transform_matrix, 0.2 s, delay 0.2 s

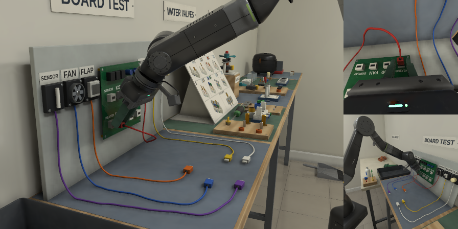R 588 -416 1006, 43 -38 -82, 66 75 0, 29. Camera 713 401 1230, -30 -92 -24, -95 30 1
matrix: -0.613 0.660 0.433 0.588 0.540 0.751 -0.380 -0.416 -0.576 0.001 -0.818 1.006; gripper: 0.029

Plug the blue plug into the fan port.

matrix: -0.605 0.673 0.425 0.572 0.552 0.739 -0.386 -0.402 -0.574 0.001 -0.819 1.021
